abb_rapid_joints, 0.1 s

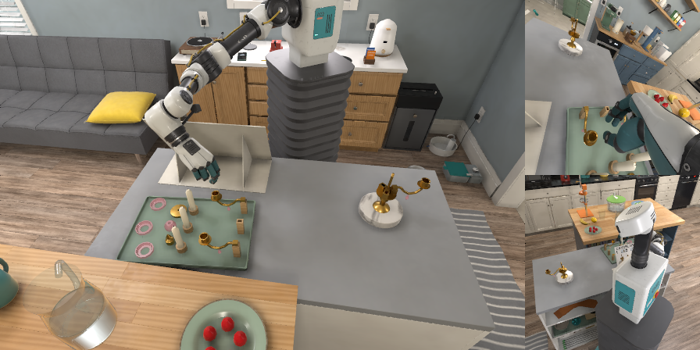R joints 20 65 66 95 -76 -50, 430 -585 177, 1 13 -99, 88 46 7, 15, tips 15 32 124, 24 62 126, 6 62 125, -10 41 66, -21 40 59. Torso joints 462. Base. Camera 1122 -672 798, -69 26 -68, 37 93 -3
MoveAbsJ [19.6,64.9,65.8,94.6,-75.5,-50.0], vmax, fine, tool0;
g_MoveTo 15.1;
Set_thumb [15.1,31.6,124.2];
Set_index [23.7,61.7,125.7];
Set_middle [5.8,61.7,125.1];
Set_ring [-9.9,40.6,65.9];
Set_little [-21.4,39.5,59.1];
Set_torso [462.1];
Set_base [0.0,0.0,0.0];

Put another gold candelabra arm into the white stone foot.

MoveAbsJ [18.3,64.7,66.9,93.7,-74.7,-50.8], vmax, fine, tool0;
g_MoveTo 33.9;
Set_thumb [15.1,20.2,124.2];
Set_index [23.7,73.7,125.7];
Set_middle [5.8,73.7,125.1];
Set_ring [-9.9,40.6,65.7];
Set_little [-21.1,39.6,58.5];
